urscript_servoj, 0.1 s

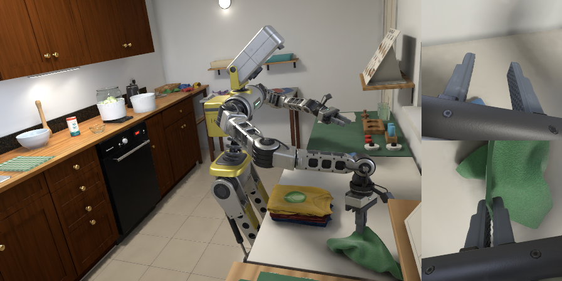R joints 70 50 -76 59 73 -84 37, 526 -441 867, -2 -12 -99, -46 -88 11, 5. L joints 13 69 -27 128 33 -25 35, 479 204 1019, 81 -49 -31, -52 -86 0, 40. Torso joints 432. Base. Camera 491 -1386 1501, -40 86 -31, 92 37 -14
servoj([1.2187, 0.8698, -1.3285, 1.0230, 1.2816, -1.4658, 0.6372]) # right
rq_move(243) # right
servoj([0.2286, 1.2095, -0.4724, 2.2415, 0.5800, -0.4369, 0.6123]) # left
rq_move(162) # left
set_torso([0.432])
set_base([0.000, 0.000, 0.0000])

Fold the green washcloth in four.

servoj([1.2269, 0.9100, -1.3107, 1.0707, 1.2953, -1.4676, 0.6050]) # right
rq_move(239) # right
set_base([0.000, 0.000, 0.0004])
